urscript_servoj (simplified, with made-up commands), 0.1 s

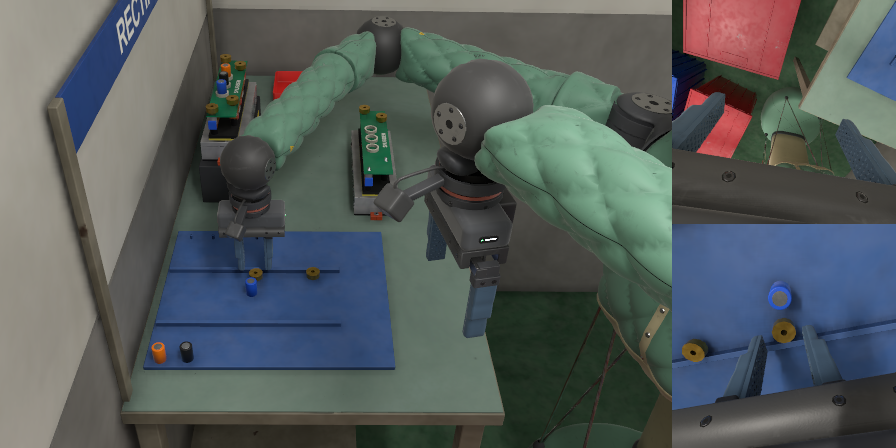R joints 96 49 -95 104 -87 89 154, 781 -243 48, 0 0 -100, 99 -17 0, 36. L joints 135 50 -104 114 -56 98 -117, 606 209 368, 0 0 -100, 0 -100 0, 110. Torso joints 506. Base. Camera 853 729 876, -17 -77 -61, -98 21 2
right: servoj([1.6745, 0.8565, -1.6546, 1.8077, -1.5111, 1.5454, 2.6896])
right: rq_move(171)
left: servoj([2.3526, 0.8710, -1.8169, 1.9902, -0.9800, 1.7033, -2.0440])
left: rq_move(0)
set_torso([0.506])
set_base([0.000, 0.000, 0.0000])

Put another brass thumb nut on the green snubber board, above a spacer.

right: servoj([1.6544, 0.8560, -1.6688, 1.8088, -1.5306, 1.5187, 2.6914])
left: servoj([2.3484, 0.8735, -1.8197, 1.9973, -0.9852, 1.6969, -2.0419])
set_torso([0.511])
set_base([0.000, 0.000, -0.0002])
